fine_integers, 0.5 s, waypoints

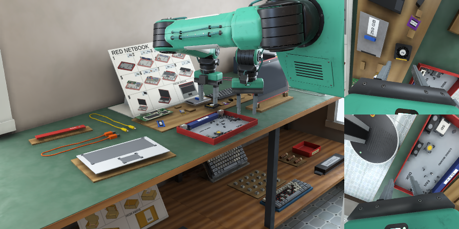R 375 -17 69, -1 1 -100, 77 64 0, 45. L 606 -56 54, 0 1 -100, -99 -17 0, 58. Base. Camera -519 1151 582, 70 -63 -34, -67 -74 -3
37547,-1689,6855,-13269,-28350,-98,4485,60566,-5600,5365,-23984,20209,87,5810,0,0,0

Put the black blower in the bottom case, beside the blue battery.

36642,-10989,6250,-24235,-19714,46,4485,61421,-8649,5247,-24030,20260,68,5810,-19,-80,-2
